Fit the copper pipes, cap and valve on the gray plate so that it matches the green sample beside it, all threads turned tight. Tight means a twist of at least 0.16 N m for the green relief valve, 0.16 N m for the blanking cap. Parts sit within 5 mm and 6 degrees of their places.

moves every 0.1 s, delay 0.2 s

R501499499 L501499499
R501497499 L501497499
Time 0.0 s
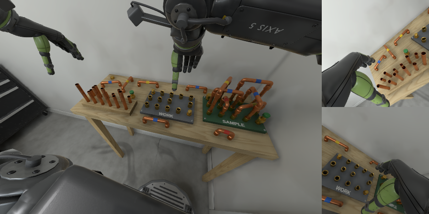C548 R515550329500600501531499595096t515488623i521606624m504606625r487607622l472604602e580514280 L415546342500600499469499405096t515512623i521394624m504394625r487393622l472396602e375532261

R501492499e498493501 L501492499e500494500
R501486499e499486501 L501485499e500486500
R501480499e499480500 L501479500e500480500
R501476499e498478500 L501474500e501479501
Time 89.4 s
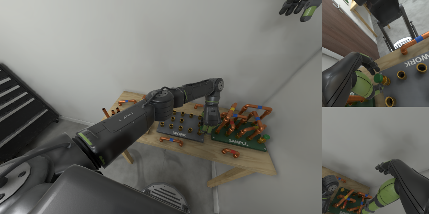C548 R584509339500600500534500594096t515488623i521606624m504606625r487607622l472604602e600506260 L555624324500600500507500600031t515476624i524430625m506431625r490459560l478460554e498566311

L498499499500499500500r500500502l500500502
L498499499500487500500r500500502e483501512
L498499498500471500500l500500502
L496499499500462500500r500500502
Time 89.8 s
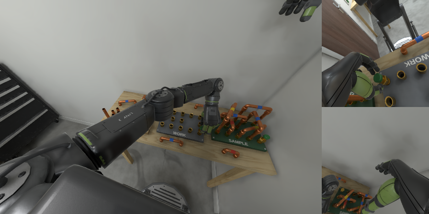C548 R584509339500600500534500594096t515488623i521606624m504606625r487607622l472604602e599506260 L555624324499600500499500600031t515477624i523430625m506430625r490460564l478460558e495566313

L497498499500455499500e445509525
L498498499500449499500l501501501
L499499498500449499500
L499499498500452499500e459489512
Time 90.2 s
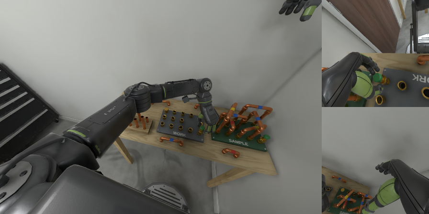C548 R584509339500600500534500594096t515488623i521606624m504606625r487607622l472604602e600506260 L555624324499600500438499578031t515477624i523430625m506430625r490460566l478461559e472570324

L499498498500457499500
L499498499500462499500
L499499499500465499500
L499499498499466500500e493496501
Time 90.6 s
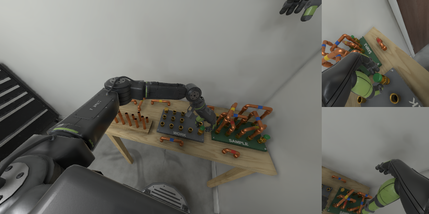C548 R584509339500600500534500594096t515488623i521606624m504606625r487607622l472604602e600506260 L554624324498600500405498531031t515477624i523430625m506430625r490460566l479461560e460565327

L499499498499465500500e497516498
L499499499500463499500e499527496
L499499500501458499500e507524495
L500498501501452500500
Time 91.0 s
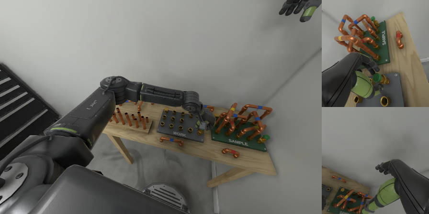C548 R584509339500600500534500594096t515488623i521606624m504606625r487607622l472604602e600506260 L554624324499600499404499472031t515477624i523430625m506430625r490460566l479461560e455568327

L500498500500449500500
L500499499501447500500
L500499499501456500500
L500499499501477500500
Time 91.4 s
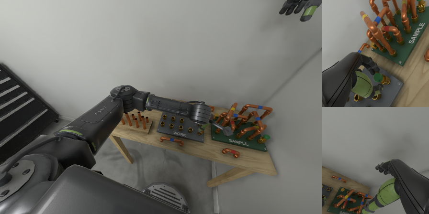C548 R584509339500600500534500594096t515488623i521606624m504606625r487607622l472604602e600506260 L554624324500600499441499420031t515477624i523430625m506430625r490460566l479461560e463573325

hold
hold
hold
hold
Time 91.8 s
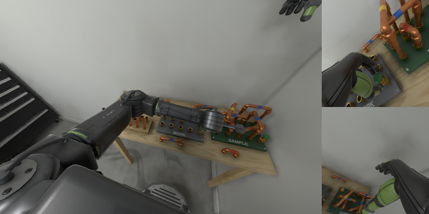C548 R584509339500600500534500594096t515488623i521606624m504606625r487607622l472604602e599506260 L554624324500600500468500405031t515477624i523430625m506430625r490460566l479461560e472576322

Lt500497500i500504500m500504500
L500499500t500496500i500505500
Li500505500m500504500
Lt500497500i500505500m500504500
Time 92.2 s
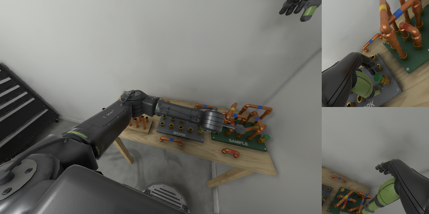C548 R584509339500600500534500594096t515488623i521606624m504606625r487607622l472604602e600506260 L555624324499600500467500405028t515475624i523432625m506432625r490460566l479461560e472576322

Lt500497500i500505500m500504500
Lt500502500i500505500m500504500
Li500500499m500505500
L499499499500503500500t501489497i499505498m500504498r500500499l500500499
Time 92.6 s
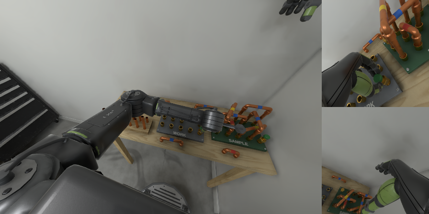C548 R584509339500600500534500594096t515488623i521606624m504606625r487607622l472604602e600506260 L555624324499600500467500406021t515473624i524437626m506437625r490460566l479461560e472576322

L499500498499522500500t502477493i498511496m500509495r500500497l500500497e482491508
L499500498499543501500t502477493i498512496l501500497
L498499499500552500500t502480494i499510497r500500497
L498499499500552499500t502476492i498513496m499511495r500500497l501499497e469488508
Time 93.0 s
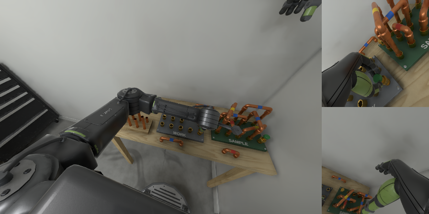C548 R584509339500600500534500594096t515488623i521606624m504606625r487607622l472604602e599506260 L555624324499600499447499415017t515471623i523439625m506439624r490460564l479461558e469575324

L498499499500546500500t502474490i498514495m499513494e481483506
L499499499499540500500t502473490i497516494r500500497l500500498
L499499499499537500500r500500497l500500498
L499499500500536499500l500500498
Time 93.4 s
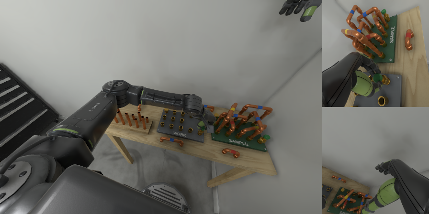C548 R584509339500600500534500594096t515488623i521606624m504606625r487607622l472604602e600507260 L555625324498600500404498473016t516470623i524438625m506439624r490460561l479460555e457569327

L499499500500536500500
L499499499500536500500r499499498l500499499
L499499499500540500500e523508495
L499499499500544500500t501479493i498512496m500509496l500499499
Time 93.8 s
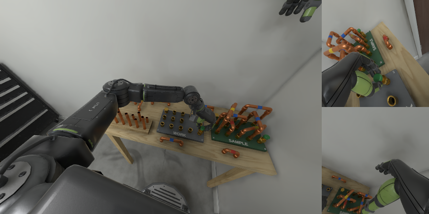C548 R584509339500600500534500594096t515488623i521606624m504606625r487607622l472604602e600507260 L555625324499600500404499527016t516470624i524439625m506439624r491460558l479460552e457568327

L499499499500547500500t500480493r500499499l500499499
L499499499500551500500t501477492i497514495m500510496e552496483
L499499499500550500500t500480493i497512495m500509496r500498499l500499499
L499499500500543500500t501477492i497514495m500510496
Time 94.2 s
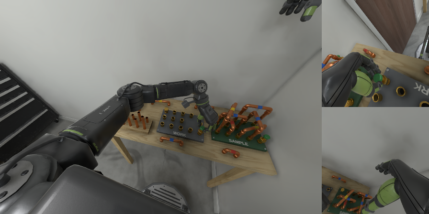C548 R584509339500600500534500594096t515488623i521606624m504606625r487607622l472604602e600506260 L555624324499600499441500581016t516470624i524439625m506439624r490459557l478459551e470571324

L499499500501537500500t501474490i497515494m500512494
L498499499501529500500t501473489i497517494m500513494
L498498499501515500500
hold
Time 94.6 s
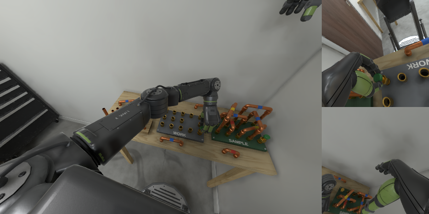C548 R584509339500600500534500594096t515488623i521606624m504606625r487607622l472604602e600506260 L555624324499600499500501600016t516470624i523438625m506439625r490457556l478458550e494567314

hold
hold
Lt500485495i499509497m499507497
Lt500499500i500501500m500501500
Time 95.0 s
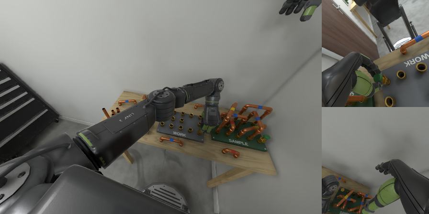C548 R584509339500600500534500594096t515488623i521606624m504606625r487607622l472604602e600506260 L555624324499600499507501600016t516470624i523438625m507439625r490457556l478458550e499566310

Lt500502500i500498500m500498500
L498499499500497500500t500504500i499496500m501496500
L498500499500485500500t499506500i499493500m500493500r500501502l500501501
L498499499500472499500i500494499m500493500r500502504l500501503e459507527
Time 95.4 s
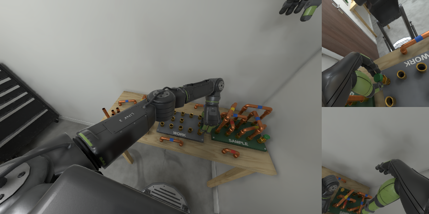C548 R584509339500600500534500594096t515488623i521606624m504606625r487607622l472604602e599506260 L555624324499600500507500600021t516472624i524436626m506437625r490457556l478458550e499566310

L497498500500464499500t499502500m500496500r500501503l501502506
L496499499500456500500i500499500m500499500r500501506l500501504
L498499498500449500500e443506521
L499498498500449499500r500501505l500500502
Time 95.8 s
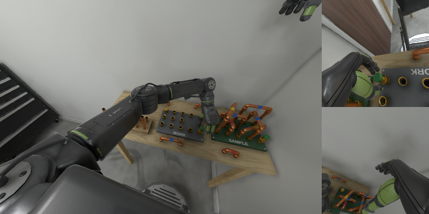C548 R584509339500600500534500594096t515488623i521606624m504606625r487607622l472604602e599506260 L555624324499600500455499589032t515477624i524429625m507430625r490459560l478460556e478570321

L499498498500453499500i500501500r500500502e459489512
L499499499500458499500r500500502
L499499499500462499500l501500502
L499500499500464499500
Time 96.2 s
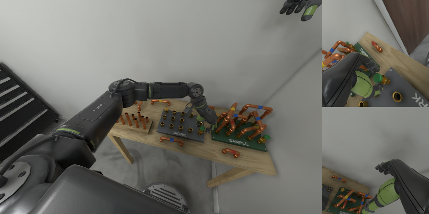C548 R584509339500600500534500594096t515488623i521606624m504606625r487607622l472604602e600506260 L555624324499600500408499538031t515476624i523430625m507430625r490460565l478460557e460566327

L498499498500465500500e492492502
L498499498499465500500l500501501e495512499
L500499499500464499500e501530495
L500499501500460500500
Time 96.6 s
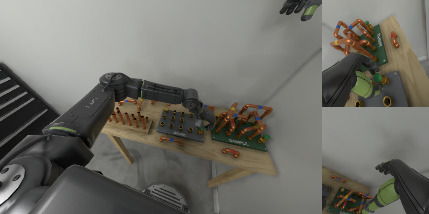C548 R584509339500600500534500594096t515488623i521606624m504606625r487607622l472604602e600506260 L554624324499600500401498486031t515476624i523430625m507430625r490460566l479460559e456563328

L499499501500454500500
L500499500501449500500
L500499499501447500500
L500499499501455500500
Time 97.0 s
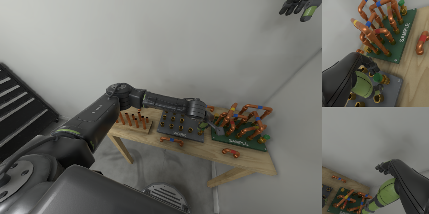C548 R584509339500600500534500594096t515488623i521606624m504606625r487607622l472604602e600506260 L555625324499600499425499434031t515476624i523430625m507430625r490460566l478461560e459571326

L499499499501475500500
hold
L498499500500499501500
hold
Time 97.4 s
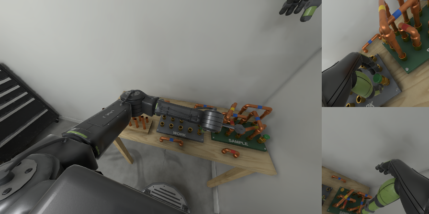C548 R584509339500600500534500594096t515488623i521606624m504606625r487607622l472604602e599506260 L555624324500600500467500406031t515476624i523430625m507430625r490460566l478461560e471576322

hold
Lt500496500i500505500m500505500
hold
Li500505500m500505500
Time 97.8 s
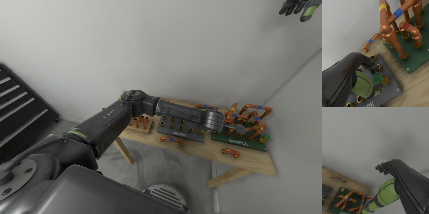C548 R584509339500600500534500594096t515488623i521606624m504606625r487607622l472604602e600506260 L555624324499600500467500405029t515476624i523431625m507431625r490460566l478461560e472576322

Lt500497500i500505500m500505500
Lt500497500i500505500m500505500
Lt500500501i500503500m500502500
Lt501490498i499505498m499505498r500500499l501500499
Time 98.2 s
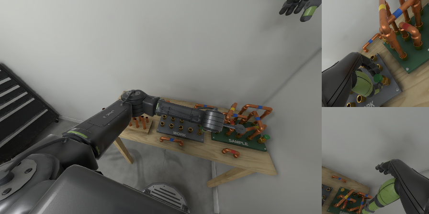C548 R584509339500600500534500594096t515488623i521606624m504606625r487607622l472604602e600506260 L555624324499600500467500406021t515472624i523437626m507437626r490460566l478461560e472576322

L499500499500503500500t502478493i498510496m499509495r500500497l501500497
L499500499500523500500t503470488i498514494m499514493e481493508
L498499499500543500500r500500497l501500497
L498499500500551500500t503471488i498516495m500514494r500500497l501499497
L498499500499552500500e470486508
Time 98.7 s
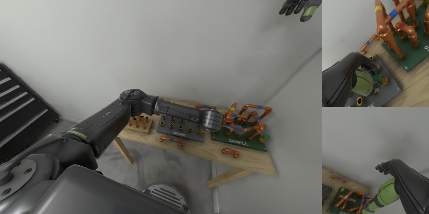C548 R584509339500600500534500594096t515488623i521606624m504606625r487607622l472604602e599506260 L555624324499600500446499416016t516470624i523439625m506439624r490460563l479461557e465573325

L499499500499547500500r500500497l500500498e480479507
L499499499500540499500t501472489i497516494l500500498
L499499499500537499500r500499497l500500498
L499499500500536500500
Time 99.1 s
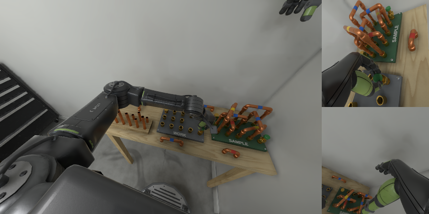C548 R584509339500600500534500594096t515488623i521606624m504606625r487607622l472604602e600506260 L555625324498600500404498473016t516470624i524439626m507438625r490460560l479460554e456567327

L499499500500536500500
L499499500500537500500t502471488r499499498l500499499
L499499500500540500500e524508495
L499499500500544500500
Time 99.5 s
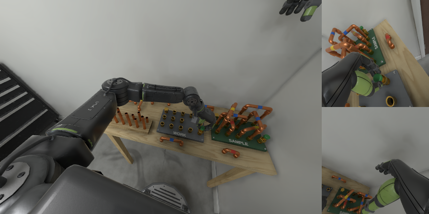C548 R584509339500600500534500594096t515488623i521606624m504606625r487607622l472604602e600506260 L555625324499600500404499527016t516470624i524439625m507438625r490459558l479460552e459569327

L499499500500547500500r500498499l500499499
L499499500500551500500
L499499500500550500500
L499499500500543501500
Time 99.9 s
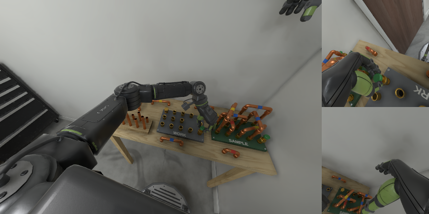C548 R584509339500600500534500594096t515488623i521606624m504606625r487607622l472604602e600506260 L555625324499600500434500575016t516470624i524439625m507438625r490458556l478459551e470570324

L499499500501537501500
L498499499501529501500
L498498499501515501500
hold
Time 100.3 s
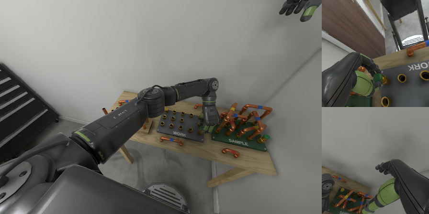C548 R584509339500600500534500594096t515488623i521606624m504606625r487607622l472604602e600506260 L555625325500600499494501600016t517469624i525438626m507438625r490457556l478458551e493568314

hold
hold
L498499499500500500500
hold
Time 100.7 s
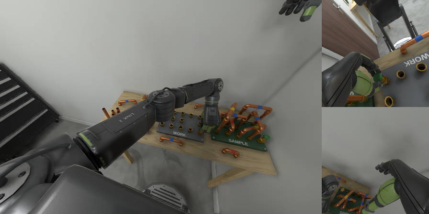C548 R584509339500600500534500594096t515488623i521606624m504606625r487607622l472604602e600506260 L555625324500600499507501600016t517469624i525438626m507438625r490457556l478458551e499566310

Lt500472489i496517494
hold
Lt500481493i498511496m499509496
Lt500495499i500503499m500502499
L499499499502500501500t500501500i501499500m500499500
Lt500504500i500497500m500497500
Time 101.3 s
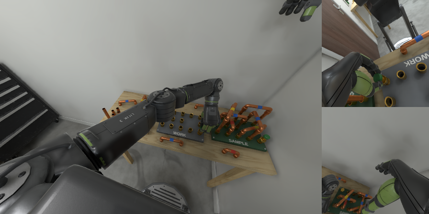C548 R584509339500600500534500594096t515488623i521606624m504606625r487607622l472604602e600506260 L555625325500600498507502600017t516470624i524438626m507438625r490457556l478458551e500566310

L498499498501500500500t500506500i500493500m500494500r500501501l500500501
Lt499507500i499493499m500493500r500502504l500501503
Lt499503500i499495499m500496500r500501503l501503504
Li499499500r500501506l500501504
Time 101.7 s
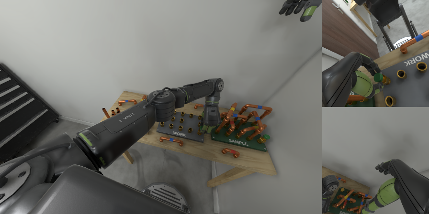C548 R584509339500600500534500594096t515488623i521606624m504606625r487607622l472604602e599506260 L555625324500600500507500600030t516476624i525431626m507431625r490458557l478459552e499566310

Ll500500502
Li500501500r500500502l500500502
L497499499500495500500t499500500r500500502
L498499499500482500500r500500502l501500502
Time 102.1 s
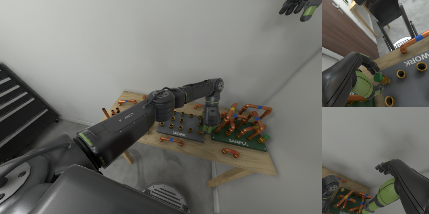C548 R584509339500600500534500594096t515488623i521606624m504606625r487607622l472604602e599506260 L555625324500600500507500600032t516477624i524429626m507430625r490459563l478460555e499566310

L497498499500470500500
L497498499500462499500r500500502l500500502
L498499499500454499500l500500502e445511523
L499499499500449500500r500501501
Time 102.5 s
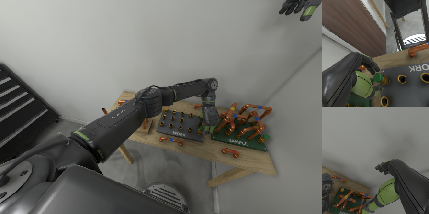C548 R584509339500600500534500594096t515488623i521606624m504606625r487607622l472604602e599506260 L555625324499600500468500595032t515477624i524430625m507430625r490459565l479460558e482571319

L499498498500450500500l501500501
L499498498500452499500e459497510
L499499499500455499500
L499499499500459499500e479495504
